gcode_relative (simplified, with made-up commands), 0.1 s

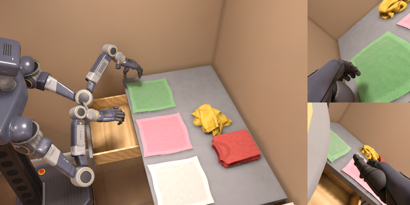R 471 -40 907, 31 4 -95, 94 12 31, 0, tips 64 95 80, 23 80 105, 4 84 111, -13 79 106, -31 68 91. L 628 259 937, 0 0 -100, -100 1 0, 68, tips 15 -9 125, 21 -90 126, 4 -93 125, -12 -92 122, -28 -93 107. Base. Camera 418 -1110 2180, 17 66 -73, 97 -24 0

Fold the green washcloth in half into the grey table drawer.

T1 G91 G1 X14.8 Y3.1 Z1.6 A-0.2 B2.3 C-0.8 S0.0
T2 G91 G1 X0.7 Y0.6 Z-1.6 A0.0 B0.0 C0.0 S67.1
T2 M100 (thumb) 0.0 -5.1 0.4
T2 M100 (ring) 0.0 1.3 0.0
